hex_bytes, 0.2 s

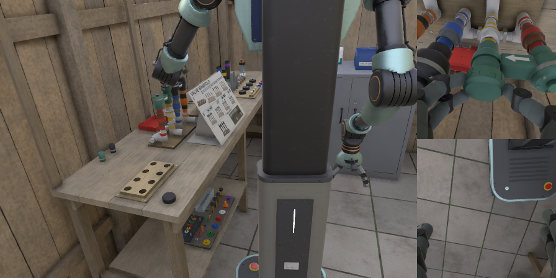R 475 702 966, 0 100 0, -99 0 11, 126, tips 0 -75 146, 12 74 147, -12 74 147. L -241 392 1445, -40 89 21, -37 5 -93, 39, tips 0 27 144, 12 -31 146, -12 -29 146. Base. Camera 1451, -3 43 90, 100 8 0

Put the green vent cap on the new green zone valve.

80080080080080080000080080080080080080080080080081480482884680D89ACDE800800800800800800800800800800800800
